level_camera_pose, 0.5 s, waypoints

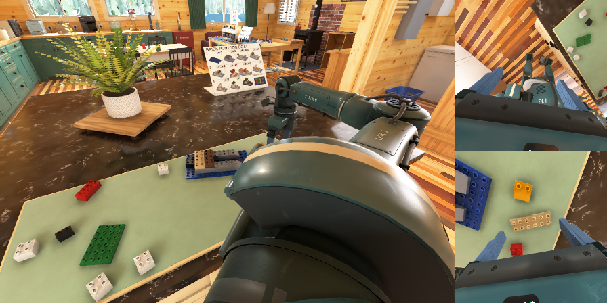R 182 398 611, 0 100 0, 65 0 76, 110. L -326 -29 -110, 0 100 0, 44 0 90, 110. Base. Head -64 35. Camera 458, 0 57 82, 100 0 0
R546599403500600500565500576110 L418493223500600500544500590110 B500500500 E500500

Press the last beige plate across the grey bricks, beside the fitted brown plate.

R545606403
